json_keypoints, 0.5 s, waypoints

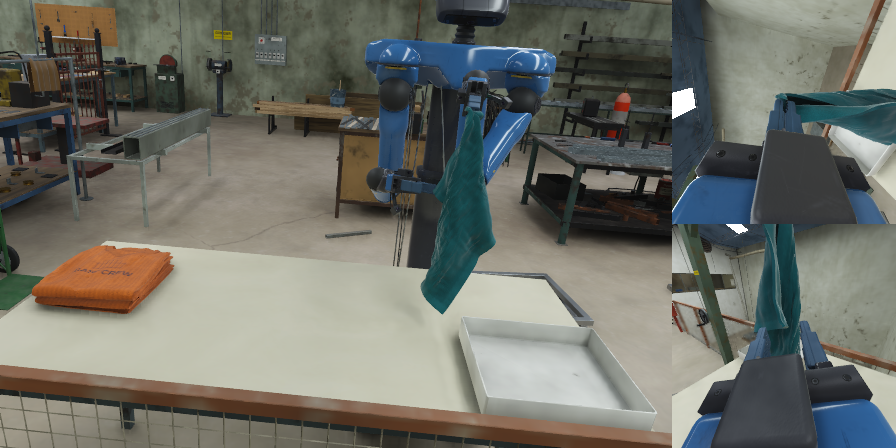R 467 -124 359, 80 58 14, 56 -81 16, 44. L 543 -39 593, 95 -17 -24, -24 1 -97, 5. Base. Camera 1841 -305 736, -94 -4 -35, -7 100 6
{"right": {"points": [370.8, -193.6, 342.7, 449.0, -97.7, 354.0, 485.1, -150.0, 364.6]}, "left": {"points": [428.4, -18.0, 622.1, 539.9, -38.7, 581.2, 546.0, -38.9, 605.4]}, "base": [0.0, 0.0, 0.000]}

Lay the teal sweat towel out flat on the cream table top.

{"right": {"points": [414.5, -161.9, 349.8, 492.7, -66.0, 361.0, 528.8, -118.3, 371.6]}, "left": {"points": [428.6, -18.0, 622.0, 540.0, -38.8, 580.4, 546.4, -38.9, 606.2]}}
